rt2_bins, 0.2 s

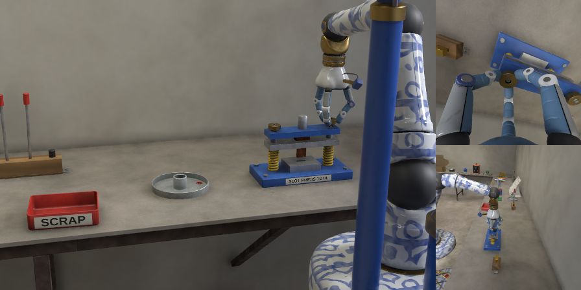R 536 -39 159, 0 0 -100, 17 99 0, 27, tips 0 -22 145, 18 10 145, -18 11 145. Base. Camera -1044 708 657, 92 -25 -32, -26 -97 0

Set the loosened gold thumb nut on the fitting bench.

0 128 128 129 128 128 213 233 128 128 128 128 128 128 128 128 128 128 128 128
